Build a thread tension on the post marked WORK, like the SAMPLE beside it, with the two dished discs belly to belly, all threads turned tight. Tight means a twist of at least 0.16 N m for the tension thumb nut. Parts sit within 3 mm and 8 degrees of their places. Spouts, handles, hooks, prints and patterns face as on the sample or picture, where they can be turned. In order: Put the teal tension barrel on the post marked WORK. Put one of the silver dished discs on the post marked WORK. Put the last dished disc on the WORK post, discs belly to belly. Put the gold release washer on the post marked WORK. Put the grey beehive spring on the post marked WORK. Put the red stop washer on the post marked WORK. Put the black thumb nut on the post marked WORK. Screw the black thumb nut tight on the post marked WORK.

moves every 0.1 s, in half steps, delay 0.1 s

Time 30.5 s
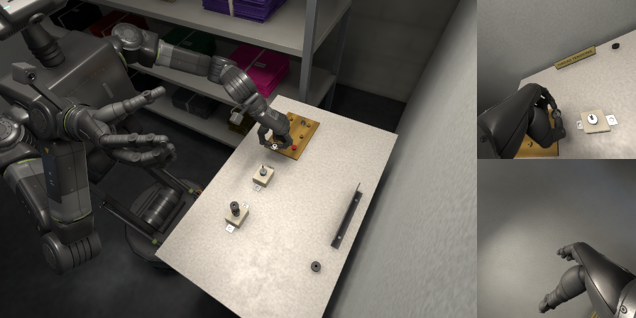C554 R465571325597490523522496403096t515488623i521606624m504606625r487607622l472604602e391644302 L508672380497599488404500529008t518470607i518438608m506456565r490458558l478459552e470658463

L448514440500506500500m500500499
L469524463m500499499r499499499
L487526484m500499499
L497516497
Lt499499499i500504498
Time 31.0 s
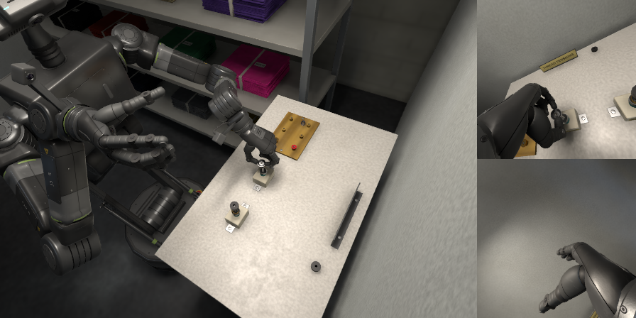C554 R464571325597490523522496403096t515488623i521606624m504606625r487607622l472604602e391644302 L501677372496599488405500532009t518470607i518438608m506455564r490457557l478459552e468661457

Lm500501501r500501501
Ll500500501
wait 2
L499498502
L500498504
hold
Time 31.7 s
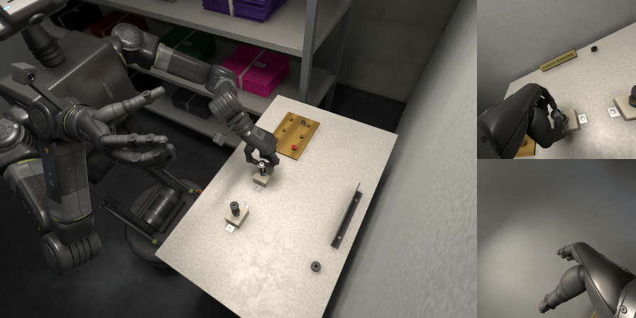C554 R464571325597490523522496403096t515488623i521606624m504606625r487607622l472604602e391644302 L501677372496599488405500532009t518471607i518438608m506456565r490458558l478459553e468661457

hold
hold
L498500499
L499504497
L499506497
L500506500
